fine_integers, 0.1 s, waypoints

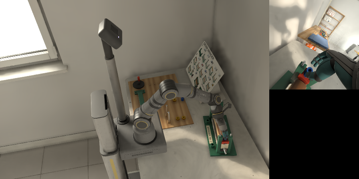R 520 -117 929, 25 -6 -97, -16 -99 2, 27, tips 13 20 105, 17 59 105, 3 60 106. Base. Camera 13 -1085 2283, 2 74 -67, 98 -13 -12
52017,-11679,92923,30641,-2503,4003,2734,1337,1955,10459,1734,5916,10498,343,5983,10556,0,0,0

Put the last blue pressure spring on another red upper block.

51325,-11418,95066,30646,-2509,3999,4513,1289,987,10453,1732,6891,10587,345,6910,10553,-4,3,0
